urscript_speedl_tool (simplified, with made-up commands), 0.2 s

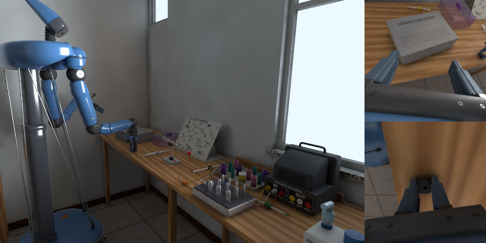R -381 562 1772, 0 100 0, 70 0 72, 25. L -718 294 2072, 79 57 22, 27 0 -96, 94. Base. Camera 578, 0 18 98, 100 -1 0

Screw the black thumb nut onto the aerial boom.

right: speedl(in_tool([-0.010, 0.004, -0.088, 0.01, -0.04, -0.09]), a=5)
right: rq_move(253)
left: speedl(in_tool([0.000, 0.000, 0.000, 0.00, 0.00, 0.00]), a=5)
left: rq_move(0)
set_base([0.000, 0.000, 0.00])
